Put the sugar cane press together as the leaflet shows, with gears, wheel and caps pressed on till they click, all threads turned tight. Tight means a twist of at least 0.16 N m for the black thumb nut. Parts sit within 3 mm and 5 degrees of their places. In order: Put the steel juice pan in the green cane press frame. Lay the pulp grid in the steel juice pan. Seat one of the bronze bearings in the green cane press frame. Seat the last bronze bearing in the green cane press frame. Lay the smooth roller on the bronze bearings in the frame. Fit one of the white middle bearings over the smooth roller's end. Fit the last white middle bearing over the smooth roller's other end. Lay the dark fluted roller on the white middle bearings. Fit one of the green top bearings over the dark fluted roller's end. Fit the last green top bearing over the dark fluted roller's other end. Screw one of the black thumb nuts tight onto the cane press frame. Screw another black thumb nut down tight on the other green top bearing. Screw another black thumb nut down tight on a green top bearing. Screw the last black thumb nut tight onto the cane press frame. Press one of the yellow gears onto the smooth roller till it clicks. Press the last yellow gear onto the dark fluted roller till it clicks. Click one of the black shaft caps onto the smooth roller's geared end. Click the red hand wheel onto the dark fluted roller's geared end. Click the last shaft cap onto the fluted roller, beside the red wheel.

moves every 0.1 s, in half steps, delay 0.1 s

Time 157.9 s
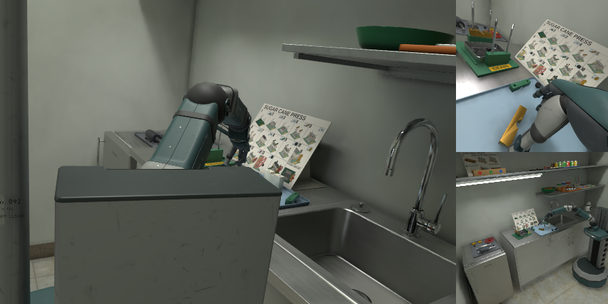C515 R515598569479597515556500583075t515488623i519605624m505552603e491529452

Ri501503499m501532504
hold
hold
hold
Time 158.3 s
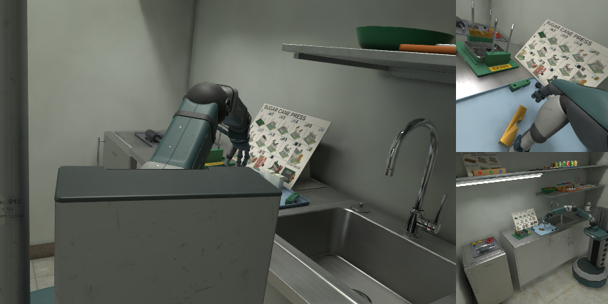C515 R515598569479597515556500583096t515488623i521603625m504604625e491529452

hold
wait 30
R494522503
R489544506498498500500
R487552506
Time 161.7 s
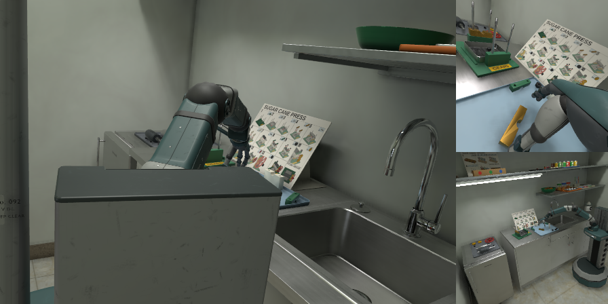C515 R515599569478597515556500583096t515488623i521603625m504606625e491530452

R489546506500498500500
R491538506
R493532505500498500500
R496520503
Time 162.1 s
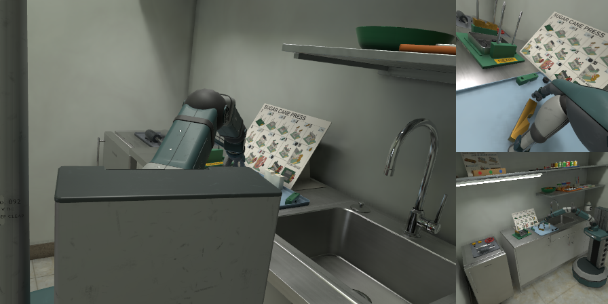C515 R512609570478597514555500584096t515488623i521603625m504606625e490534455

hold
hold
hold
hold
hold
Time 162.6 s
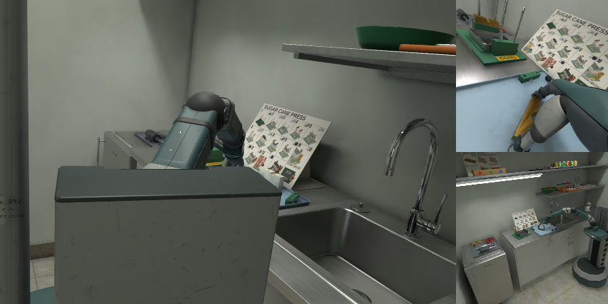C515 R512612571478597514554500584096t515488623i521604625m504606625e490535456

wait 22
Rt500510502i500495501m500493501
Ri500490500m500488500
Rt500509501i500497500
Rt500501501i500504499m500495500
Rt500511502i500499501m500498500
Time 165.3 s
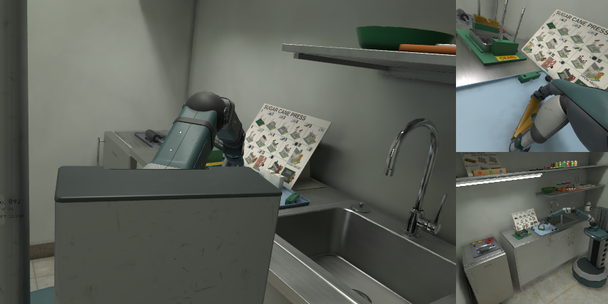C515 R512612571478597514554500584089t515493624i521598626m505598625e490535456

Rt501529502i500485503m500492500
Rt502546498i499471503m500486500
Rt502549496i499471502m500484499
Ri499472502
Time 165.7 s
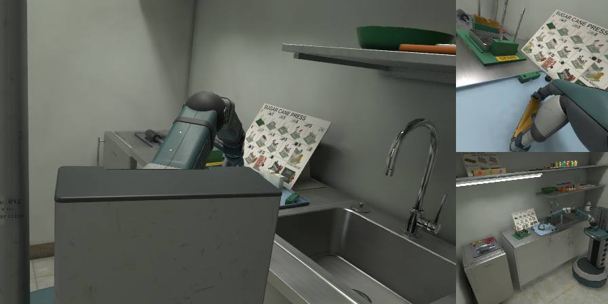C515 R512611571478597514554500584088t515495625i521599626m504597625e490535456

Ri499472502
Ri499472502
hold
hold
R498498500
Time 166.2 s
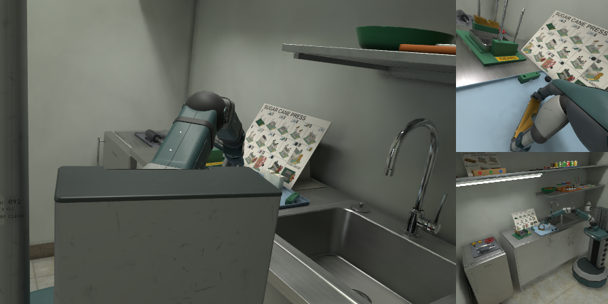C515 R512611571478597514554500584087t514495624i521599626m504597625e490535455

R498496500
R500496500
R500496500t504548497i499473502m500485500
hold
hold
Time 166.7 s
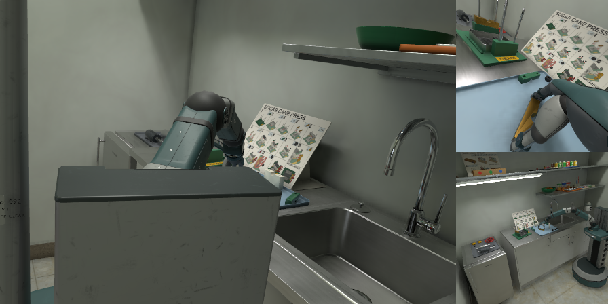C515 R512611571478597514554500584087t514495624i521598626m504597625e490535455

R500480498
R501462496
R515446483501498496500
R532438464501498494500
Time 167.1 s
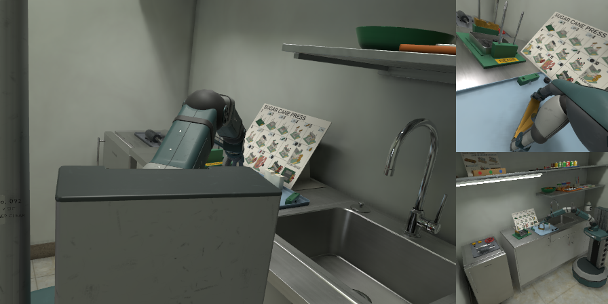C515 R512608571478597514554500584087t514495624i521598626m504597626e490533455

R549440443500498490500
R558452429500498488500
R561458422500498486500t505548497i498473502
R559460418500498486500
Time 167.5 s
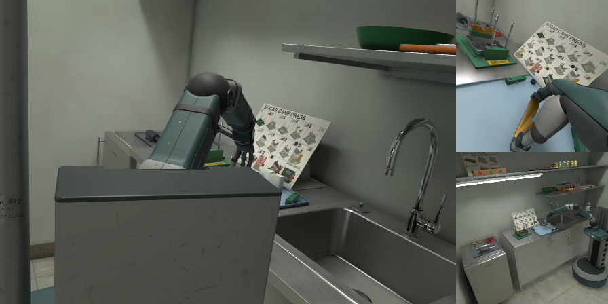C515 R521596560485598514553496585087t514495624i521598626m504596626e492522445

R558458415500498486500
R556458415497498484500
R556462415497496484500
R558466415497496482500
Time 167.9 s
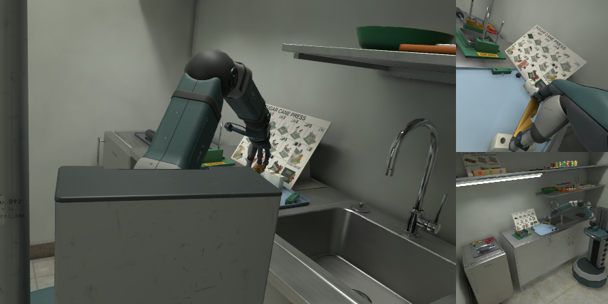C515 R533588542495599514551490586087t517495624i520598626m504596626e492511431

R562472412495498483500t501549497i499474502
R564476414495498481500
R564482414495498481500
R564486414494498479500
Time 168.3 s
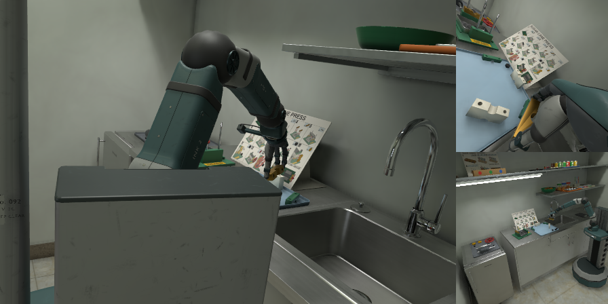C515 R546582524508599512547485587087t516495624i520598626m504596626e491504418

R565492411492498479500
R565496411492498477500
R563498410490498477500
R559500408490498477500
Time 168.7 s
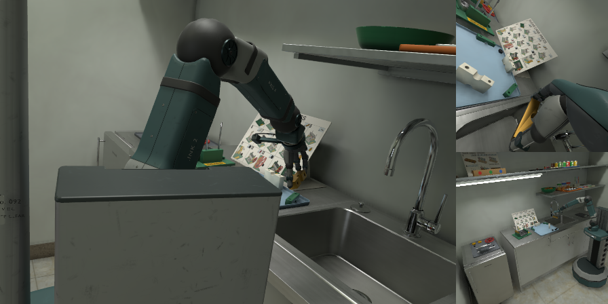C515 R560581506523597508543482588087t516495624i520598626m504596626e490501409

R554500405488498478500
R552498403488498476500t501549497m501486499
R547500400488500476500
R543502397486500478500
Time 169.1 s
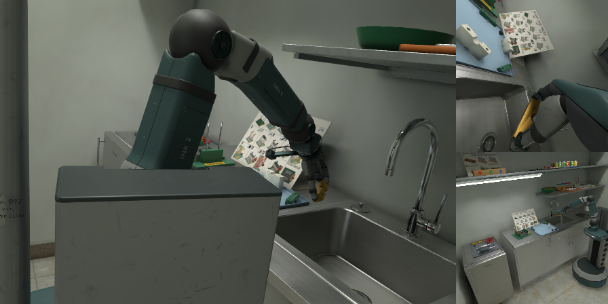C515 R572581486539592502539482590087t516495624i520598626m504596626e487499401

R538504396484500478500
R534506396482500477500
R530510393482500477500
R524512394480500477500
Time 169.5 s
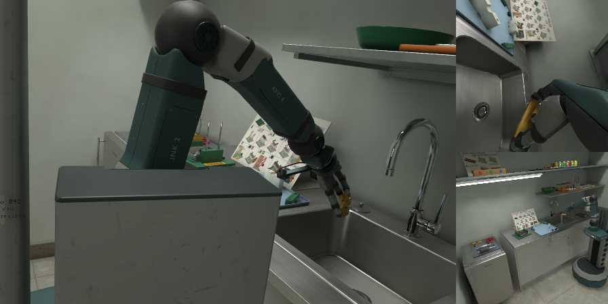C515 R580582465554584492535486592087t515495624i521598626m504596626e483497394

R520514393480502477500t500549496
R514516398480502479500
R508516409481502483500
R507514424483502485500
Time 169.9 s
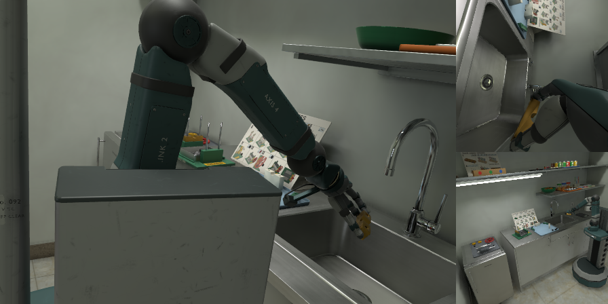C515 R584585443567572481534493594087t515495624i521598626m504596626e478496389

R504512440486502488500
R502508455488502492500
R501502473
hold
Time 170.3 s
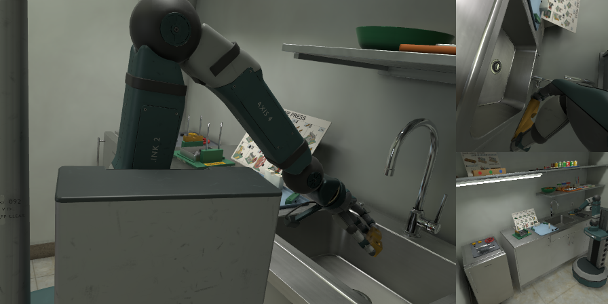C515 R585587430573564474535500594087t514495624i521598626m504596626e476496388

hold
hold
hold
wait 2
B504500502
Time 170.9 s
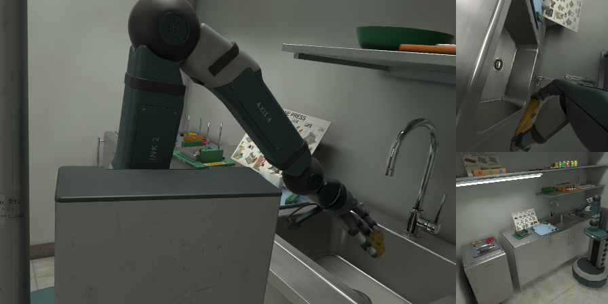C515 R585587429573563473535500594087t514495624i521598626m504596626e476496387

B512500505
B521500509
B530500513
B538501517
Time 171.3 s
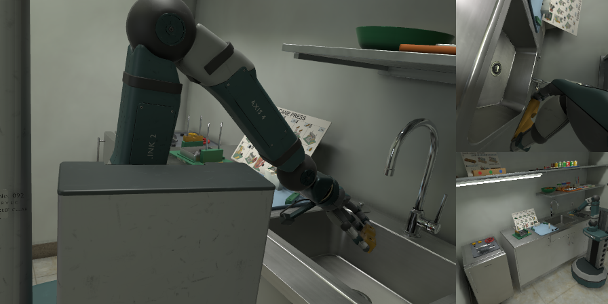C515 R582587436573563474533500594087t514495624i521598626m504596626e474496392

B545501520
B551501521
B558501523
B563502526
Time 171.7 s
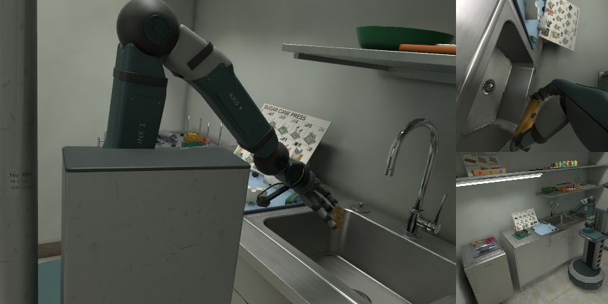C515 R570587461574563478528500596087t514495624i521598626m504596626e466496409

B566502528
R498498500t502549496i499475502 B569502528
B570502529
B571502529
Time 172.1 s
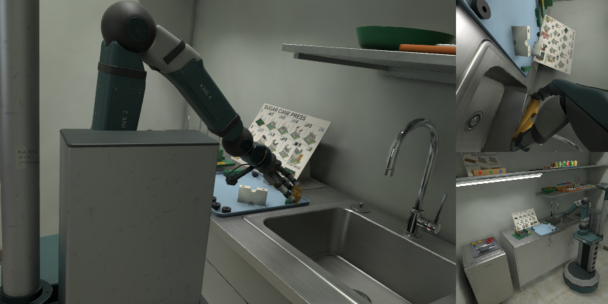C515 R551587495576563485519500598087t515495624i521598626m504596626e452496433

B571502529
B569502528
B566502527
B562502525
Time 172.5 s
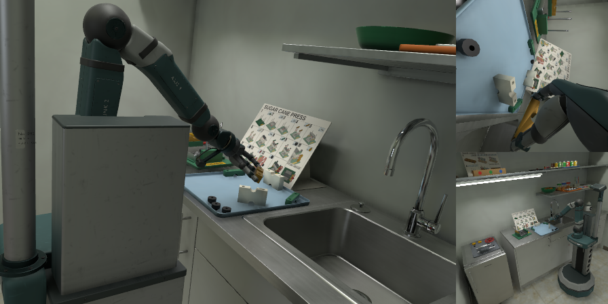C515 R528587529577563492511500599087t515495624i521598626m504596626e434496458

B558501524
B553501521
B545501519
R503498496 B538501516
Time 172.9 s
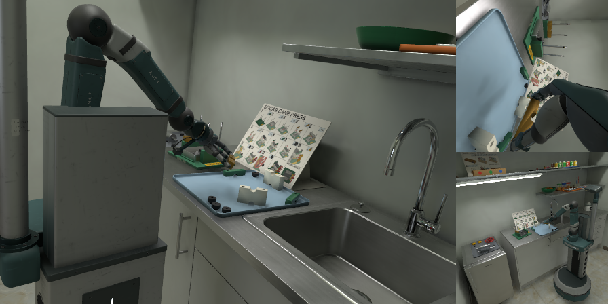C515 R507587554578563497504500600087t515495624i521598626m504596626e418496478

B530501511
B521500508
B512500504
hold
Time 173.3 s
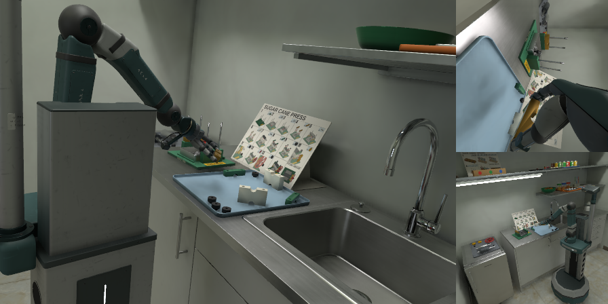C515 R497587565578563499501500600087t515495624i521598626m504596626e409496488

hold
Rt503549496i498475502m501485499
hold
hold
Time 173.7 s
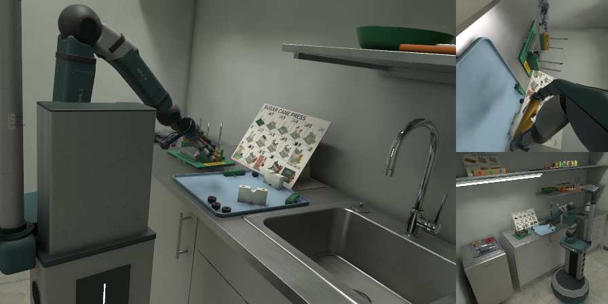C515 R497587565578563499501500600087t515495624i521598626m505596626e408496489

hold
R504516511501500504500
R508536524500502510500
R510552534500502514500
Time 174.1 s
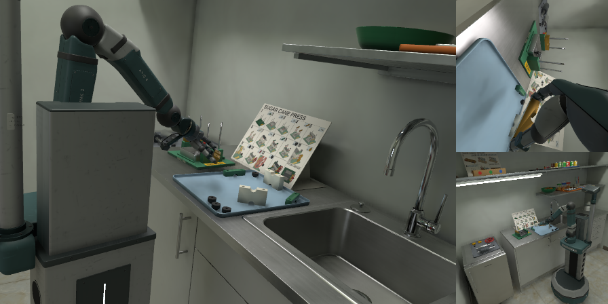C515 R497590567576565499501500600087t516495624i521598626m505596626e410496490

R509556538501504514500
R506550536501504514500
R505542529500502512500
R504532523501502508500
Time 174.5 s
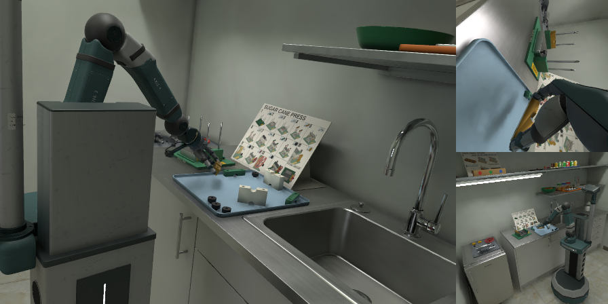C515 R499601574569573497504500600087t516495624i521598626m505596626e420498501

R503522517501502506500
R500510510
hold
hold
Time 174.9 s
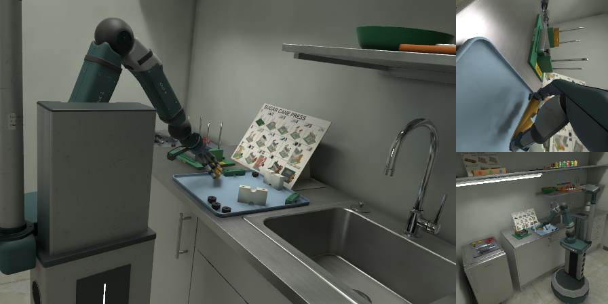C515 R500606577566575497505500600087t516495624i521598626m505596626e424500506

R498498500
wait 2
R498512498
R500526498500498498500t501550496i499476502
R500526498
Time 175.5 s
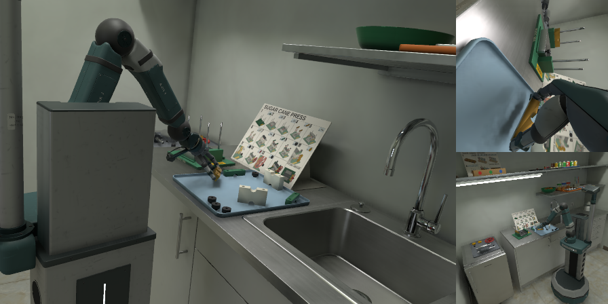C515 R500608577566575497504500600087t516495624i521598626m505596626e425501506

R500518498
R498510498500500500500
hold
hold
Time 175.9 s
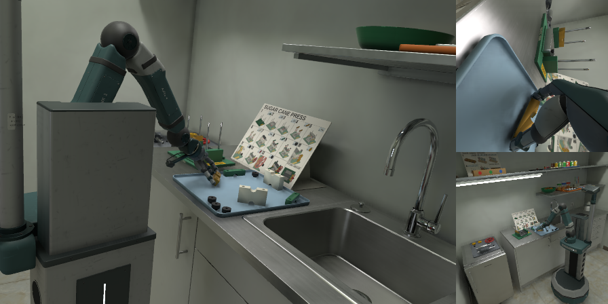C515 R500611577567575497504500600087t515495624i521598626m505596626e427502509

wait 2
R500500500t500526502i499488503m500493500
Rt501500500i500501500m500499500
Rt500498500i500502500m500502500
Rt500497500m500504500
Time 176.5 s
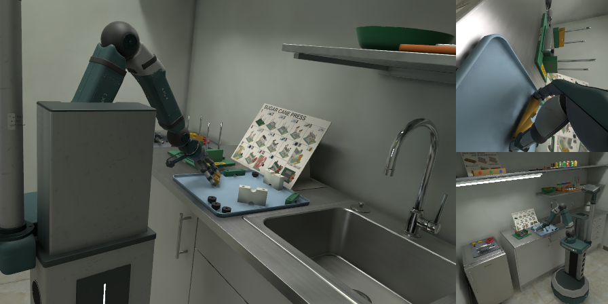C515 R500612577567575497504500600090t516493624i521599626m504597626e428502509

Rt499495499i500502499m500509500
Rt499496499i500505499
Rt499497499i500507498
Rt500499500i500507498
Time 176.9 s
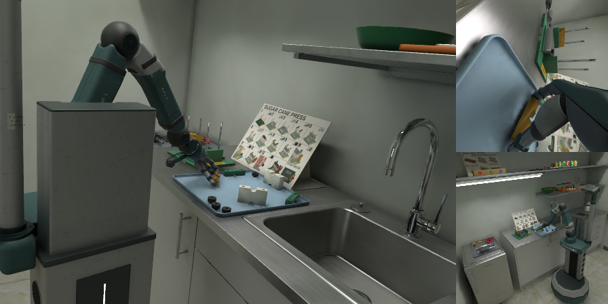C515 R500611577567575497504500600096t516488623i521602626m504605626e427502509

Ri500503499m500501499
hold
R492492501500498500500
R475474504500496500500
R459462515499494504500
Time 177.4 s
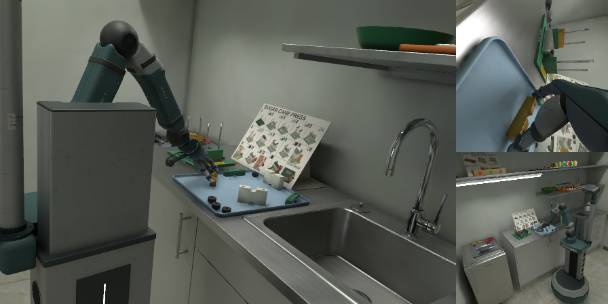C515 R498610577567575498503500600096t516487623i521606624m504607625e427502508

R446460531500492510500
R441466546500492514500
R441474555501494516500
R444482551501494516500
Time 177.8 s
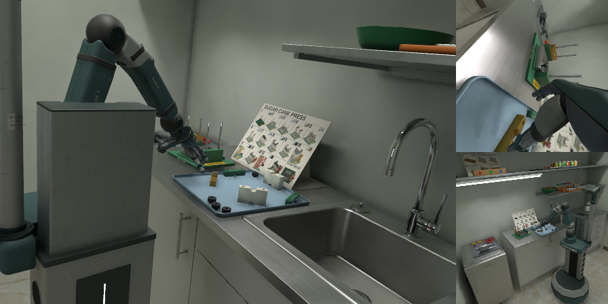C515 R487603584561579501498500600096t516487623i521606624m504607625e420499504

R451486546500496514500
R459488537500496512500
R467492527499498508500
R479494517499498506500
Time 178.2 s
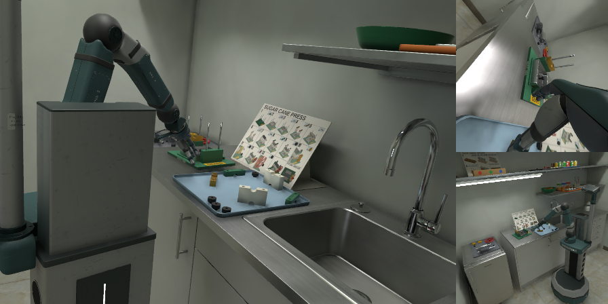C515 R478600593553585503495500600096t516487623i521606624m504607625e418499504

hold
R495500503
hold
hold
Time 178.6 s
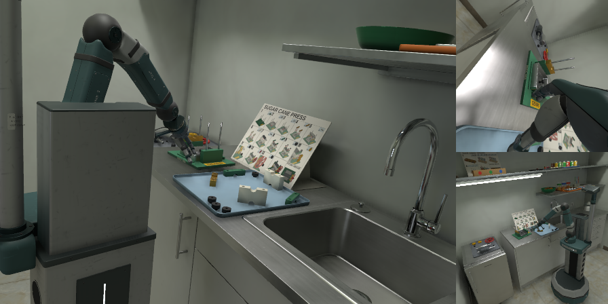C515 R476599594552586502494501600096t516487623i521606624m504607625e417499505

hold
B496500497
B483500490
B469500482
R505498495502500500500 B460501478
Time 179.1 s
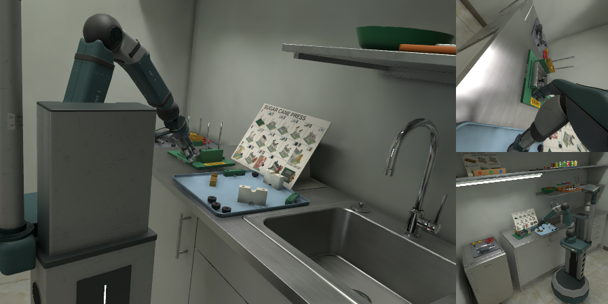C515 R478600592552586502495501600096t516487623i521606624m504607625e419499503

B463501479
B476500486
hold
hold
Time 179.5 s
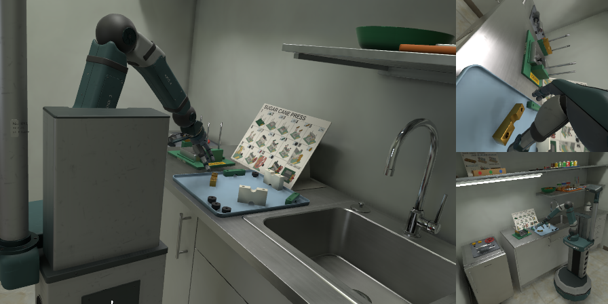C515 R495599576552586500501500600096t516487623i521606624m504607625e430499491

hold
hold
hold
hold
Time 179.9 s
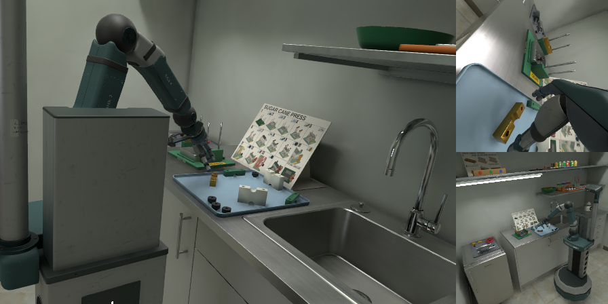C515 R495599577552586499501500600096t516487623i521606624m504607625e430499491

hold
hold
E493501
E471506
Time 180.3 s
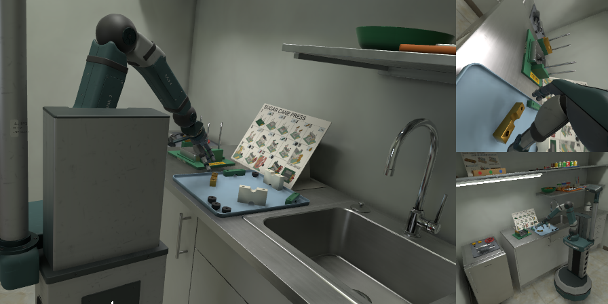C515 R495599577552586499501500600096t516487623i521606624m504607625e430499491

E439513
E410520
E395523
E401522
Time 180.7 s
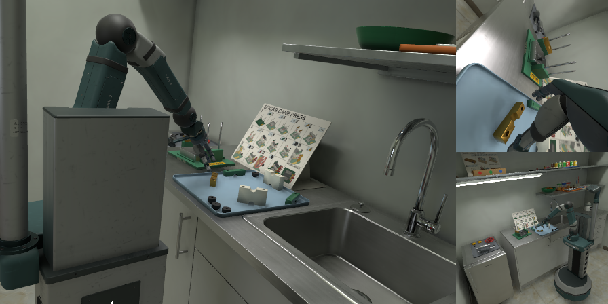C515 R495599577552586499501500600096t516487623i521606624m504607625e430499491

E426516
hold
hold
hold
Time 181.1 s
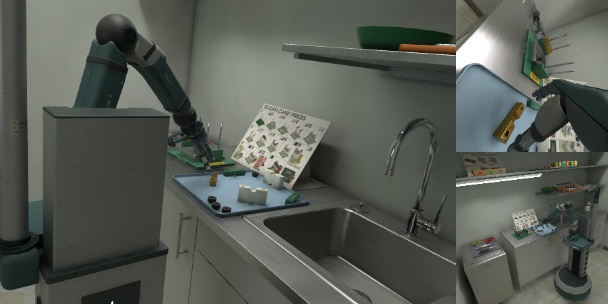C515 R495599577552586499501500600096t516487623i521606624m504607625e430499491

hold
hold
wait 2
R504522500500502500500
R512542501
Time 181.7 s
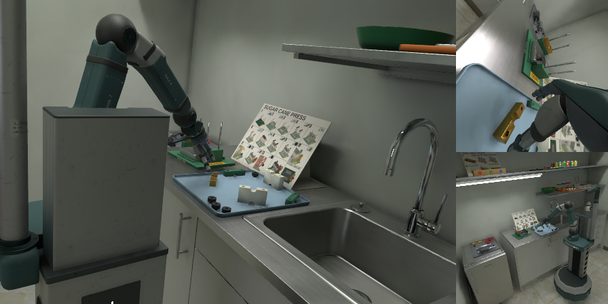C515 R495599577552586499501500600096t516487623i521606624m504607625e430499491

R516548501500504500500
R518542500
R517534498500504500500
R515528499
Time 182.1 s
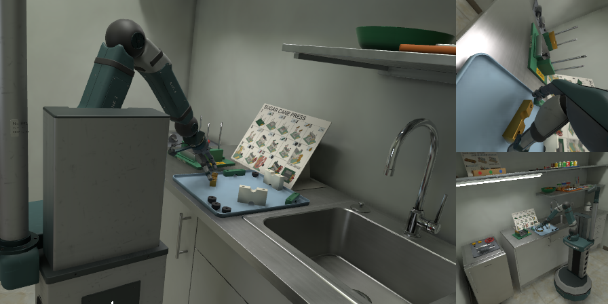C515 R497609577551586498503500600096t516487623i521606624m504607625e435501497

R509518500500502500500
hold
hold
hold
